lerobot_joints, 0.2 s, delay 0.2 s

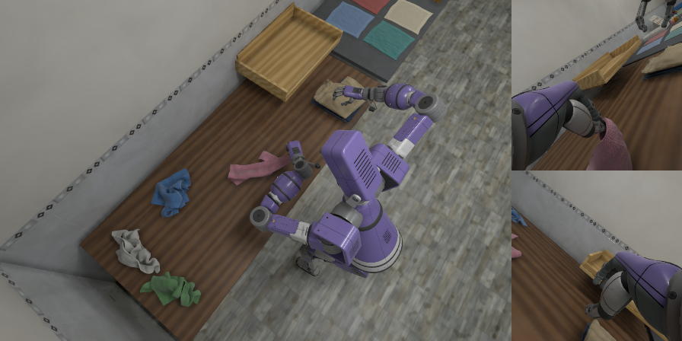R joints 40 128 -56 106 48 32 56, 414 -499 252, 41 10 -91, 87 24 42, 40, tips 15 19 124, 21 74 125, 4 75 125, -12 75 122. L joints 92 19 -80 122 18 -70 61, 454 -140 187, 31 -27 -91, -69 59 -41, 0, tips 16 -39 125, 21 -49 125, 6 -46 125, -12 -47 122. Torso joints 424. Base. Camera 171 584 1583, 24 -33 -91, -79 -61 2
{"right_j1.pos": 39.5, "right_j2.pos": 128.5, "right_j3.pos": -56.0, "right_j4.pos": 106.1, "right_j5.pos": 47.8, "right_j6.pos": 32.4, "right_j7.pos": 56.3, "right_grip.pos": 42, "right_thumb_x.pos": 14.5, "right_thumb_y.pos": 19.1, "right_thumb_z.pos": 124.3, "right_index_x.pos": 21.0, "right_index_y.pos": 73.9, "right_index_z.pos": 125.1, "right_middle_x.pos": 3.8, "right_middle_y.pos": 74.7, "right_middle_z.pos": 125.1, "right_ring_x.pos": -12.5, "right_ring_y.pos": 75.0, "right_ring_z.pos": 121.7, "left_j1.pos": 91.7, "left_j2.pos": 19.3, "left_j3.pos": -79.5, "left_j4.pos": 122.1, "left_j5.pos": 18.4, "left_j6.pos": -70.1, "left_j7.pos": 61.0, "left_grip.pos": 0, "left_thumb_x.pos": 16.1, "left_thumb_y.pos": -38.5, "left_thumb_z.pos": 124.9, "left_index_x.pos": 21.0, "left_index_y.pos": -49.1, "left_index_z.pos": 125.3, "left_middle_x.pos": 6.3, "left_middle_y.pos": -46.1, "left_middle_z.pos": 125.2, "left_ring_x.pos": -12.2, "left_ring_y.pos": -46.8, "left_ring_z.pos": 121.6, "t1.pos": 423.6, "forward.pos": 0.0, "left.pos": 0.0, "turn_left.pos": 0.0}

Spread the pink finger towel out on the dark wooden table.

{"right_j1.pos": 39.6, "right_j2.pos": 128.6, "right_j3.pos": -56.0, "right_j4.pos": 106.1, "right_j5.pos": 47.8, "right_j6.pos": 32.6, "right_j7.pos": 56.3, "right_grip.pos": 42, "right_thumb_x.pos": 14.6, "right_thumb_y.pos": 18.9, "right_thumb_z.pos": 124.3, "right_index_x.pos": 20.9, "right_index_y.pos": 73.9, "right_index_z.pos": 125.1, "right_middle_x.pos": 3.8, "right_middle_y.pos": 74.7, "right_middle_z.pos": 125.1, "right_ring_x.pos": -12.5, "right_ring_y.pos": 75.0, "right_ring_z.pos": 121.7, "left_j1.pos": 88.8, "left_j2.pos": 12.4, "left_j3.pos": -83.6, "left_j4.pos": 119.5, "left_j5.pos": 15.0, "left_j6.pos": -74.7, "left_j7.pos": 63.4, "left_grip.pos": 1, "left_thumb_x.pos": 19.0, "left_thumb_y.pos": -71.0, "left_thumb_z.pos": 109.4, "left_index_x.pos": 18.9, "left_index_y.pos": -29.5, "left_index_z.pos": 116.0, "left_middle_x.pos": 4.7, "left_middle_y.pos": -38.3, "left_middle_z.pos": 120.6, "left_ring_x.pos": -12.2, "left_ring_y.pos": -46.7, "left_ring_z.pos": 121.6, "t1.pos": 423.1, "forward.pos": -0.1, "left.pos": 0.2, "turn_left.pos": 0.0}
